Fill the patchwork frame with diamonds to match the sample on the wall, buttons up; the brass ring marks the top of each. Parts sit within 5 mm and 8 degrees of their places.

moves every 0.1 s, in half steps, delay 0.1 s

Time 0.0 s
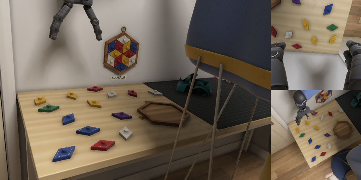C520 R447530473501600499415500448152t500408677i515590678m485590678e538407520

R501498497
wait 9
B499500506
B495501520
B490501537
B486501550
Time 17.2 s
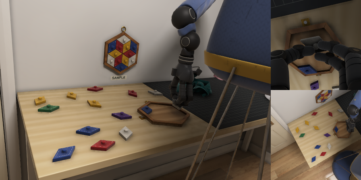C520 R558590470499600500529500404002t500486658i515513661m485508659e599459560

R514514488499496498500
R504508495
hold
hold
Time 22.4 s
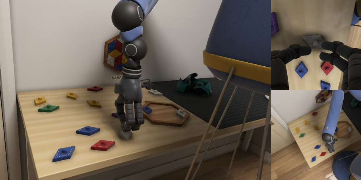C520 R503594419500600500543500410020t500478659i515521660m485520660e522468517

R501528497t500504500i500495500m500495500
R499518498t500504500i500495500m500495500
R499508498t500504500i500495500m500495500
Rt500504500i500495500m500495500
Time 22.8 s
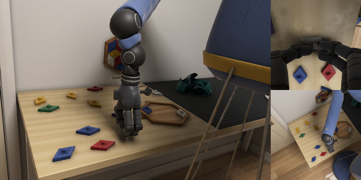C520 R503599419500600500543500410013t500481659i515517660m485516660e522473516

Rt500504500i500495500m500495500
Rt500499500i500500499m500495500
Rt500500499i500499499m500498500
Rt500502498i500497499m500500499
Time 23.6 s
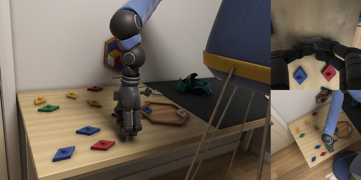C520 R503600419500600500543500410004t500485658i515513660m485509659e522473516

R502474499500498500500
R507460505500490500500t500503499i500495498
R516450514500480500500
R531456524500472500500
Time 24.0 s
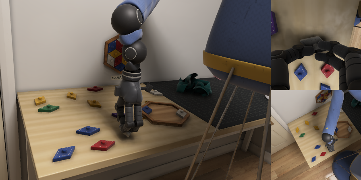C520 R503596420500600500544500410003t500485658i515513660m485508659e523469518

R539470536500468500500e534462539
R545486542501466497500
R546494544501466497500
R547498543500466500500
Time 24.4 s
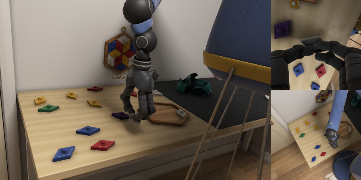C520 R511588428500600500565500424003t500485658i515513660m485508659e529461525

R547498543500466500500
R547498543502466499500
R547498543502466499500
R547500543502468499500e559486544
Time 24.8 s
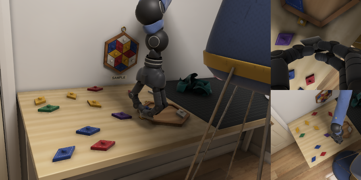C520 R520588437500600500581500441003t500485659i515513660m485508659e540459535

R546502544502468499500e563490543
R544508540499466498500e570496542
R542518537499468498500
R526518525502476499500
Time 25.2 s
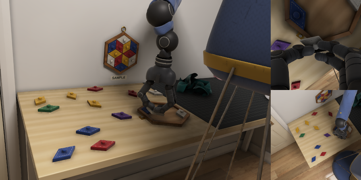C520 R532589448500600500594500466003t500485659i515513660m485508659e553458543

R511516508502484499500
R502508499
hold
hold
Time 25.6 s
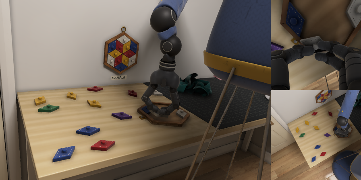C520 R536593451501600500598499479003t500485659i515513660m485508659e558460546

R497504499501504502500
R496510500500508500500
R497518499500506500500
R498522496
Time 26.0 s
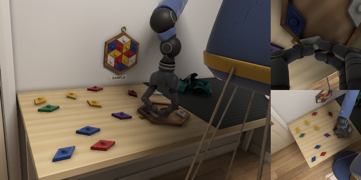C520 R535594452500600500597500476003t500485659i515513660m485508659e558461546

R499518494
R496508493
R496504493
hold
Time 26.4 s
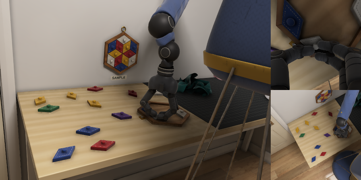C520 R534598451500600500597500475003t500485659i515513660m485508659e558464545

R501500497
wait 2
R501502497t500502499i500496498
Rt500501500i500499500
Rt500499500i500501500m500501500
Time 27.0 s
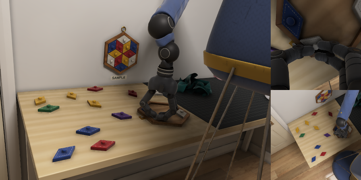C520 R534599451500600500597500475004t500485658i515513660m485508659e558465545

Rt500498500i500502500m500503500
Rt500496500i500504500m500504500
Rt500495500i500505500m500505500
Rt500492501i500508501m500509501
Rt500493501i500508501m500508501
R498494496t500494501i500507501
